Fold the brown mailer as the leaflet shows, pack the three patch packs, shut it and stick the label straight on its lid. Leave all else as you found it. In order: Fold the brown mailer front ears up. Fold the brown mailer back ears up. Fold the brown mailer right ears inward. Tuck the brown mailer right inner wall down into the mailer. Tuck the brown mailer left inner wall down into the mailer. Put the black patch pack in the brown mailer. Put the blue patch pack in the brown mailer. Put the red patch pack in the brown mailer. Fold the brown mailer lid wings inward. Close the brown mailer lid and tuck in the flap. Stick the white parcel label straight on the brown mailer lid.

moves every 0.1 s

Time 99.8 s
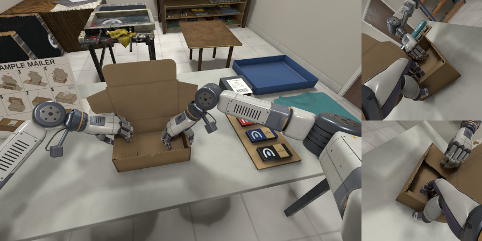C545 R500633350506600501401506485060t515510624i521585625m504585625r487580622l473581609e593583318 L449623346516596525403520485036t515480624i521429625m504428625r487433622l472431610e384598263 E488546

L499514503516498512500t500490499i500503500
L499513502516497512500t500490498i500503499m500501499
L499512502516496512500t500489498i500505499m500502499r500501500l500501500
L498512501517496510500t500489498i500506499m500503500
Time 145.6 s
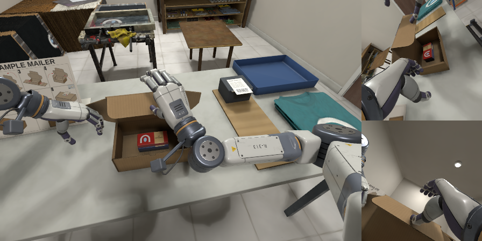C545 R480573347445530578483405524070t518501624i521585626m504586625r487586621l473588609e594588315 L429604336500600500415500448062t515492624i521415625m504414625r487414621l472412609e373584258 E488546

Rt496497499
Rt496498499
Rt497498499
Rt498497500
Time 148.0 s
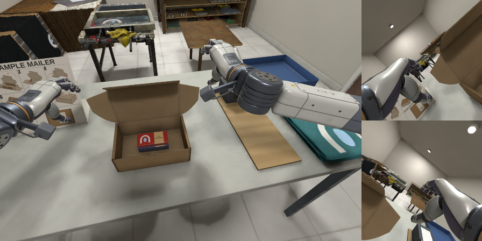C545 R522570376479568570480427566078t515500625i521594626m504593625r487593621l472595607e618564303 L421584350504581558490558420077t515499624i521407625m504407625r487407621l472406607e372593240 E488546

R496532523495503498500 L498495520509485496500
R496529521496503499500 L501500530508487497500
R496525518496502499500e490505509 L503505536505489499500
R497521515497502499500e492505507 L504507534503492500500
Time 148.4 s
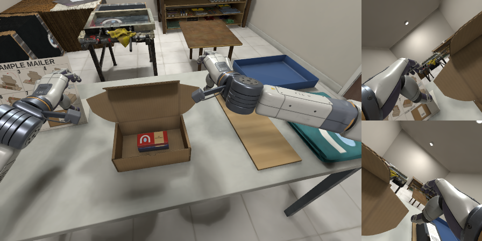C545 R521582383483573566481432571078t515500625i521594626m504593625r487593621l472595607e614568307 L421584362496575565505566425078t515499624i521407625m504407625r487406621l472406607e382604250 E488546

R498515511498501499500e494503505 L503506526502495501500
R498511507 L502504516502497500500
R499504503 L501502507
hold
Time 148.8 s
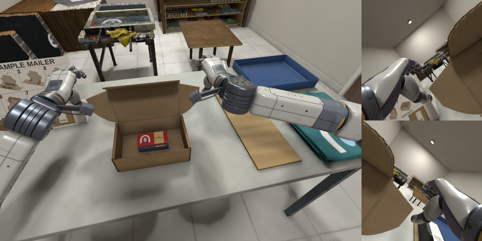C545 R520586386483574565482433572078t515500625i521594626m504593625r487593621l472595607e612570309 L421586368493574567508567426078t515499624i521407625m504407625r487406621l472406607e388607256 E488546

hold
R495500499499500500500 L503500500
R491500498 L507500501
R489500497 L510500501
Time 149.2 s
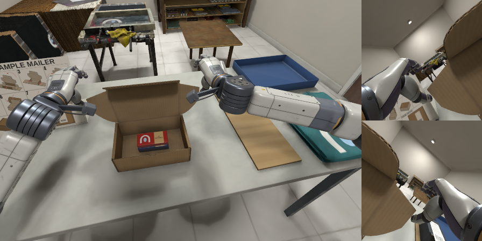C545 R518586386483574565482433572078t515500625i521594626m504593625r487593621l472595607e610570310 L423586369493574567508567426078t515499624i521407625m504407625r487406621l472406607e389608257 E488546

R492500496 L509500499
R494500493 L508500495e500500500
R496499489 L507500492
R497500487 L507500489
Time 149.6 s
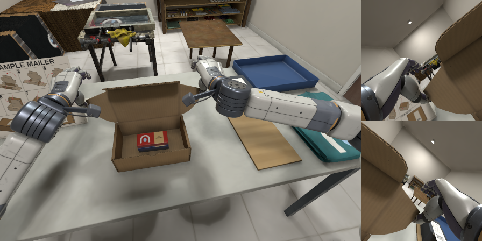C545 R516585383484574565481433572078t513500624i521594626m504593625r487593621l472595607e609571311 L426586367493574567508567426077t512499624i521407625m504407625r487406621l472406607e390608257 E488546

R497500487 L507500488t503501500
R497500487 L507500489
R497500488t505500500 L507500490t506501501
R496500488t507501500 L508500490t508500501
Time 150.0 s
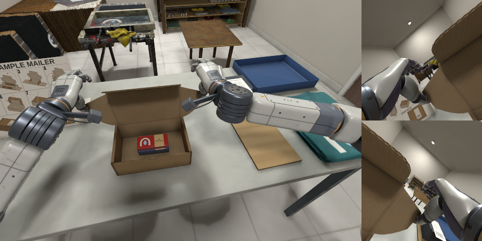C545 R515586378484574565481433572078t509500624i521594626m504593625r487593621l472595607e610571310 L428586362493574567507567426079t509501624i521407625m504407625r487406621l472406607e390609255 E488546

R496500488t509501500 L508500490t510499501
R495500486t511501501 L509500489t512499501
R494500485500501501500t513501501 L511500488t513498501
R491500485t514501501 L514500489t514498501
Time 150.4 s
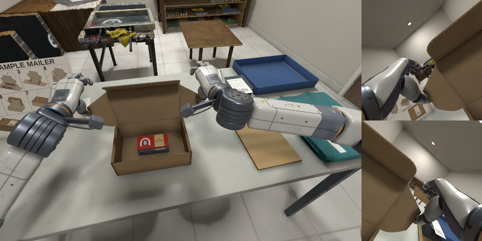C545 R514585373484574565481433572078t512500624i521594626m504593625r487593621l472595607e610572310 L431586358493574567507567426079t513501624i521407625m504407625r487406621l472406607e390610254 E488546

R490500487t513502501 L514501492t513498500
R492501493e495501505 L510501496
Re498499503 Lt506499500
hold
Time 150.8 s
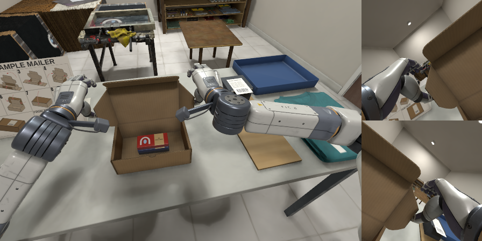C545 R512585370484574565482433572077t520501625i521594626m504593625r487593621l472595607e608572311 L434586356493574567507567426077t521499624i521407625m504407625r487406621l472406607e392612254 E488546

R499501500t502500500 Lt501500500
Rt501500500
R497501499498498502500t498500500i500499500 L503501501498502497500t499500500
R493501496494494506500t497500500 L507501500496506493500t499499500
R491501494491492508500t497503500i499500500m500499500l500499500 L510501499494509489500t499499500i500501500m500501500r500501500
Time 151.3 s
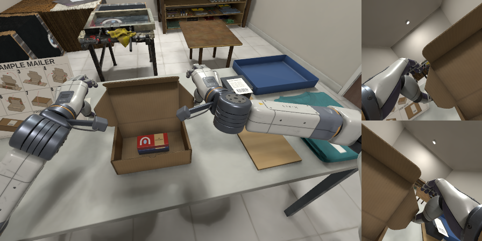C545 R511586369479576562481435574077t516501624i521593626m504593625r487593621l472595607e609572311 L435586356499576565507565424077t518499624i521407625m504407625r487406621l472406607e391611254 E488546

R490501493489491509500t499500500i500499500 L512500499494510488500t500499500
R490500494490490510500t501503500i500499500r500499500 L511500499494511487500t500498501l500501500
R491500496492488512500t502500500 L510500500496513486500
R491501498493486513500t502503500i500501500m500499500 L509501500497514485500i500501500m500501500
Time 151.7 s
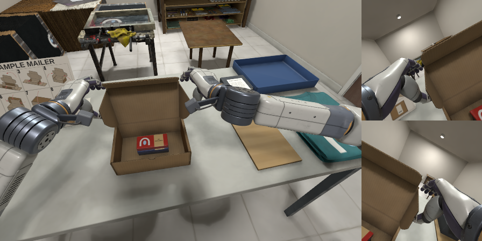C545 R506586366460579547478443579075t513502624i521592626m504592625r487593621l472594607e612571307 L441586355522579557506557418076t515499625i521408625m504407625r487407621l472407607e388609253 E488546

R491501498493486513500t502500500i500499500l500498501 L509502501498514486500t502498500
R491502498494486513500t502504501r500497500 L509502501498514486500t501497500i500503500m500503500r500503500l500502501
R492502499495486512500t503514500i500494500m500496500l500498501 L508502501499514487500
R493502499496486512500t503525499i500489500m500493500r500495500l500497501 L508502501501514488500t501497500i500505500m500505500r500505500l500504502
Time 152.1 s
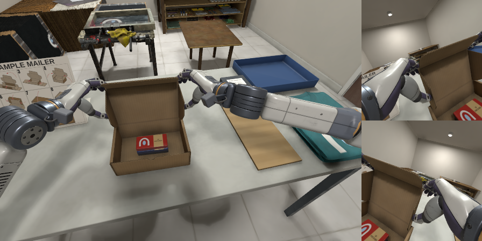C545 R502587365440574530472445579071t513505625i521590626m504591625r487590621l472592608e616571304 L445587355547574548500555416072t513497625i521410625m504410625r487409621l472408608e385606250 E488546

R493502498497486511500t504538494i499482499m500490499l500497501 L508503501501513488500t502497500
R493504496499490510500t504534492i500482499m500491499 L507504499503510490500i500504500m500504500r500504500l500504501e494496493
R495505493503497508500t504519495i500486499m500493499r500498500l500498501 L505504496505503493500t502496500e498503488
R498508489507500508500t503505499i500492499 L503507491509500495500t502495500
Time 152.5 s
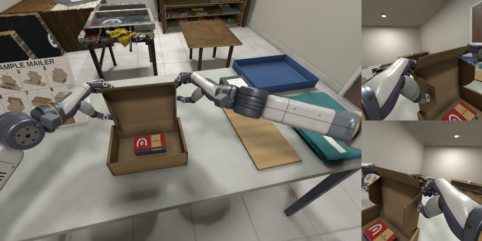C545 R499588363427565521470442575023t515540619i521575625m504580624r487587621l472589609e617574301 L448588355562565544496559419067t513496624i521414625m504414625r487414621l472413610e382605247 E488546

R501510485511498509500t501488504i500501500m500501501 L504510486512502496500t502498500i500501500r500506500l500505500
R502512486511496508500t500475505i500507500m500504501r500498500l499500499 L504511485513505497500t502495500i500504500m500501500
R502512490509496505500t500472505i500510501l500498500 L502511489510505497500t502495500e481481485
R500510493507496504500t501475502i500508500m500503500l500497500 L499510493507505498500t501493500i500505500m500504500r500504500l500503500e484481491
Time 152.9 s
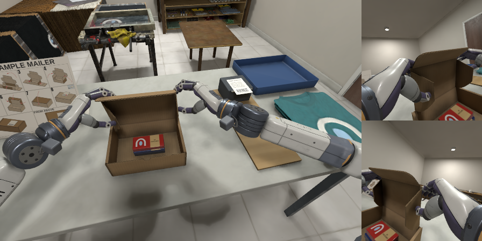C545 R500591359420554526473429566045t514520624i521580625m504582625r487585621l473586610e617589293 L450591350567554550496571430061t514492624i521416625m504415625r487419621l472418610e378603239 E488546

R501509494506496503500t502482500i500504500l500500499 L499510495506504499500t501493500i500506500m500504500r500504500l500504500e494494493
R501508494506495503500t503488499 L500509495506504499500t499492500i500507500m500505500r500504500e512518492
R502510493505494502500t502505500i500498500m500499500r500496500l499500498 L501513493505505500500t499492500i499508500m500504500r500503500l500503500e523532489
R503515490504493500500t502523499i500492500m500495500 L501518490503507501500t499492500e525533487
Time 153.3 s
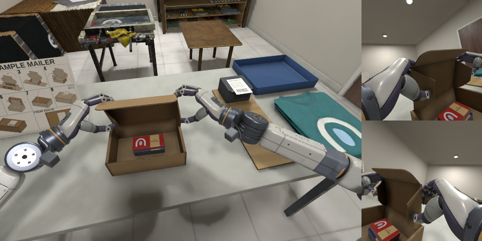C545 R500594356416549524471423557064t515504624i521584625m504583625r487584621l473583611e616596288 L449594347571549551492577436052t515487624i522419625m504420625r487424621l472422610e380606236 E488546

R503519488501494496500t502535496i500486499m500493499r500495500l499497498 L501522488499507503500e513517488
R502520488496495492500t504542489i500481497m501490498 L501524488494506505500i499507500e496497492
R501518490494496491500t503527491i500485497m501490498r500493500l500495500 L502521489491505507500t500492499i500509499m500506500r500506500l500506500
R502518491493497491500t500480503i500502500m500500501r500498500l500499500 L501519491491503507500i500509499
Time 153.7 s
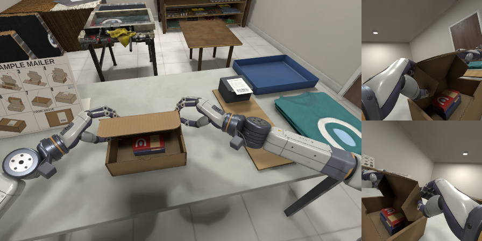C545 R502602351419557516461428557012t516545617i521571624m504573623r487578621l473579609e620590287 L450602342571557542482572433043t514482624i521426625m504423625r487426621l472424610e380607232 E488546

R501516494495499493500t499465507i500507501 L500515494494501504500i500506499m500506499r500506500l500506500
R501509498t499463507i500509502 L500508497497500502500t501496500m500504500r500505500l500504500
Rt500489502 Lt501500500i500504500m500502500
Rt500502500i501500500 Li500504500m500501500
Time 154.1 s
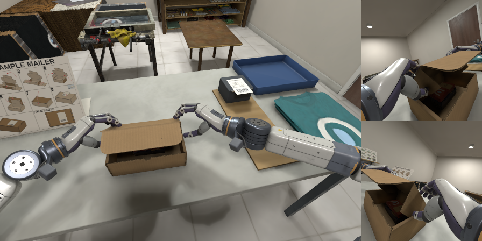C545 R502606349423562513456433560053t515510625i521579626m504576625r487577621l473579609e622585289 L450606340569562538479567429037t514479624i521427625m504428625r487432622l472430610e377603232 E488546

Rt500507499i500498499 Lt500501500r501500500
Lt501501500i500503500
R501500501t500502500m500501500 L500501500i500502500r499500500
R504499501 L498501499t500499500i500501500r499500500
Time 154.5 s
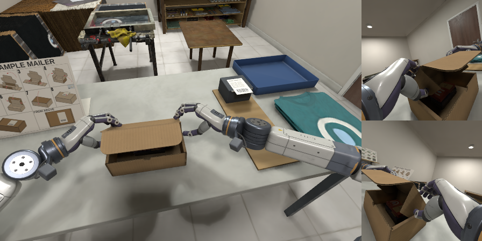C545 R502606349423562513456433560045t515516624i521577625m504576625r487577621l473579609e622585289 L450606340569562538479567429039t513481624i521426626m504428625r488432622l472431610e377603232 E488546

R509496502t500498500i500502500m500503500r500502500l500502500 L496499499t500501500i500498500m500498500r499499500l500498500
R515493502m500502500 L493497498t500503500i500496500m500496500r500496500l500496500
R519489503499501499500t500496500i500504500m500504500r500504500l500504500 L490495498t501501500i500499500m500499500r500499500l500498500
R519485503498503496500 L488495498t501502500i500499500m500498500r500498500l500497500
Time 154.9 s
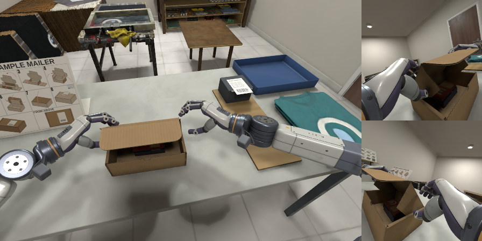C545 R508604350423562513456433560049t515515624i521579625m504579625r487579621l473581609e625581287 L447605339569562538478567429045t513483624i521422626m504425625r487429622l472428610e376603231 E488546

R517480504497505493500t500496500i500504500m500504500r500504500l500503500 L487495498499500500500t501504500i500498499m500495500r500491500l500491500
R511481503496506492500l500503500 L489496499497499499500t501505500i500498499m500494500r500489500l501490500
R505484503496507493500 L491498499496498499500t502505500m500496500l500492499
R502487502496507493500 L493499500495498498500t502502500
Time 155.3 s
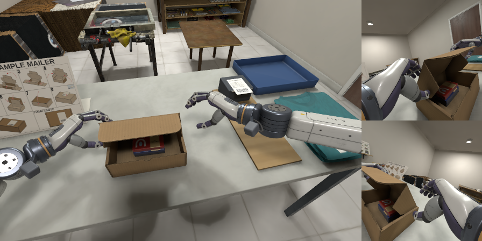C545 R513597351430570516455441567056t515511624i521582625m504583625r487583621l473586609e628565289 L443603339569563537480565427054t514488624i521419625m504420625r487420622l473418610e375600229 E488546

R502485502496508492500t500498500i500502500m500502500r500502500l500501500 L494499500494497498500t501500500i499499500m500499500l500498500
R501481502495510489500l500501500 L493500500492496498500
R500478502494511487500t500497500i500503500m500503500r500503500e494472510 L494501500490495498500m500499500r501499500l500498500e493488500
R500477502494511486500l500501500 L496503501489495497500l500499500e487476504
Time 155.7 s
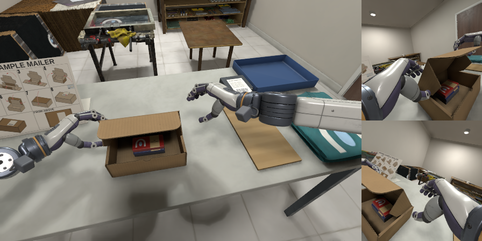C545 R514590353443580519458451576060t515509624i521584625m504585625r487585621l473587609e627552293 L440603339569564533486557419055t515488624i521417625m504419625r487419622l472416609e371595229 E488546

R500477502493512486500t500497500i500503500m500503500r500503500l500503500 L498504502488494497500t500501500m500499500r500499500e486472506
R500477503493512486500 L498504503488494497500r500499500e488474507
R500477503493512486500t500497500i500503500m500502500r500503500l501500500 L500504502488494497500m500499500r500499500l500499500e494486506
R500477503493512486500l500501500 L500505502488494497500r500499500e497492506
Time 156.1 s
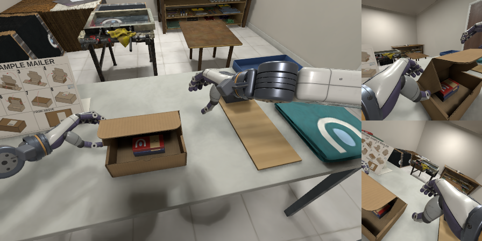C545 R515581353463591519463467587066t515506624i521587625m504588625r487588621l473590609e622543299 L440605340569566528495543410056t515489624i520417625m504418625r488418622l472415609e367586231 E488546

R498476503493513486500t500497500i500503500m500503500r500503500l500503499 L500505502488494497500t500501500i501500501m500499500r500499500e499496505
R496477503493513486500m500502500 L500505502488494496500
R492478502493512486500t500497500i500502500m500503500r500502500l500502499 L500505502488494496500m500499500r500499500
R486478502492511486500t500498500 L500505502488494497500
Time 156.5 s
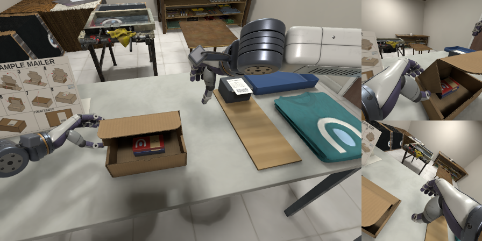C545 R514573354484598514474482595071t515503624i521590625m504590625r487591621l473592608e611531308 L440607340571567523504528404058t515489624i521415626m504417625r488417622l472414609e367585233 E488546

R476481499492510487500i500502500r500501500l500501499 L500505502488494497500t500501500i500501500m500499500r500499500l500499500
R461488496492507490500i500501500l499503499e443468524 L500505502488495497500
R449494493493504494500e438475523 L500505502488495497500t500501500m500499500r500499500
R443499491494502497500e439482520 L500505502488495497500t500501500
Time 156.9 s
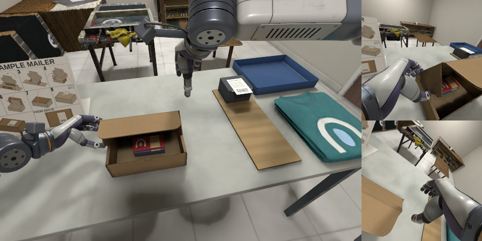C545 R501567353499600504483496598074t515502624i521592625m504591625r487592621l473592608e589518317 L439609341572567517513511401059t515490624i521415626m504416625r488416622l472413609e368586236 E488546

R444502490495501499500e443490516 L501505502489495497500i499500499m500499500r500499500l501499500
R446503491495500499500e445493512 L501504501491496498500
R451503492496500499500e450497509 L500503501492497499500
R457502493496500500500e456498506 L500502501494497499500i500502500
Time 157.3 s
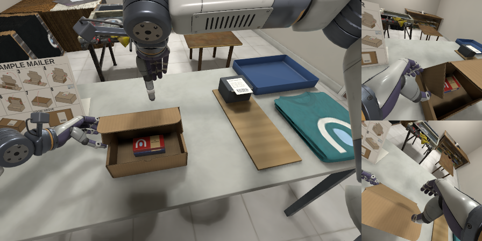C545 R479568349501600497483504599074t515502624i521592625m504591625r487592621l472593608e567515323 L440611341573567512519498402060t515491624i521415625m504416625r488415622l473412609e369587238 E488546

R466501494497500500500 L500501501495497499500t500501500
R478500496 L501502500496498499500
R488500498 L501501501497499499500
R495500499 Li500499500
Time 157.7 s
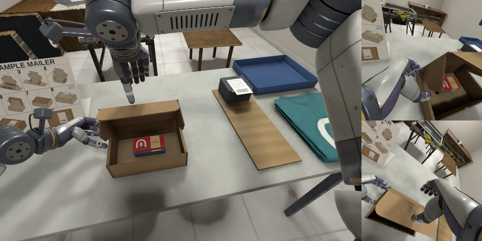C545 R469568347502600494484506598074t515502624i521592625m504591625r487592621l472593608e556515324 L440611341574567511522491403061t515491624i521416625m504416625r488415622l473412609e369588240 E488546

R499500500
L500500500
hold
R500500500499500500500 Li500499500
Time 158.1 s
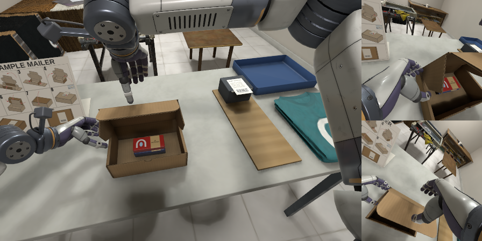C545 R468568347501600494484506598074t515502624i521592625m504591625r487592621l472593608e556515324 L440611341574567510522491403061t515491624i521415625m504416625r488415622l473412609e369588240 E488546

Li500500501
L499501498500499500500
L497503492500498500500i500501500
R499501499 L497505489500498500500
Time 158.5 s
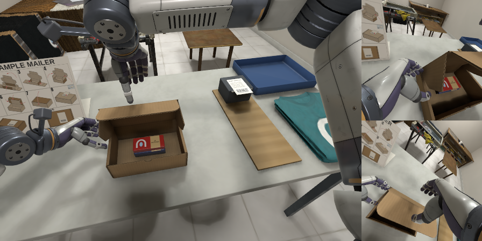C545 R468568346501600493484507598074t515502624i521592625m504591625r487592621l472593608e556515324 L439612340574567511523491403061t515491624i521415626m504416625r488415622l473412609e369587238 E488546

R497504497500499500500 L501507492
R494508496499498500500 L504508498500499500500
R492514494497498500500 L504510501
R492517493497498499500 L502510501
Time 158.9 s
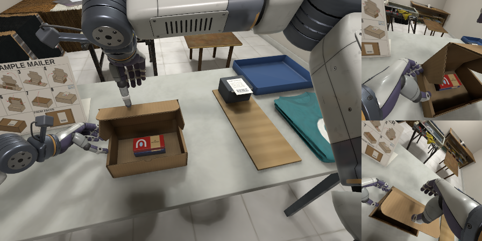C545 R466571345501600491482509598074t515502624i521592625m504591625r487592621l472593608e554517325 L440615338574567513524491403061t515491624i521415625m504416625r488415622l473412609e369588237 E488546

R495519492 L501510500
R498520492 L501512499i500498500
R502523490e500506502 L501514500
R503527487e500506502 L502514500i498498500
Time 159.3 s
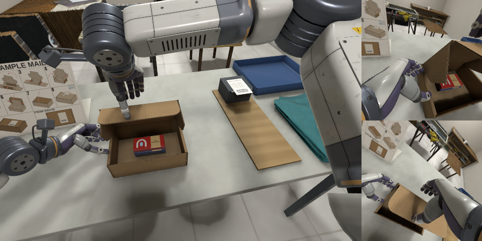C545 R465579341503599490481510598074t515502624i521592625m504591625r487592621l472593608e552520326 L440616339574566514525493403061t517492624i523417625m504416625r488415622l473412609e369589237 E488546

R503529486e500508503 Lt498500501i497497501
R503532488500500501500e498511504 Lt497499501
R502538493502500501500t500499500 L503513500t496499501
R502545496504500501500 Li496496500
